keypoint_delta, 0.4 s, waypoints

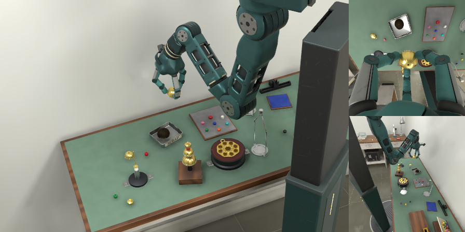R -93 1109 1431, 1 100 0, 98 -1 -19, 40, tips 0 -27 152, 26 15 152, -25 15 152. Base. Camera 2179, -5 65 76, 100 8 0

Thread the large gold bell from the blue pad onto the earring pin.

R431499424512500485485501516t500508497i489494496m510494496 B500500500
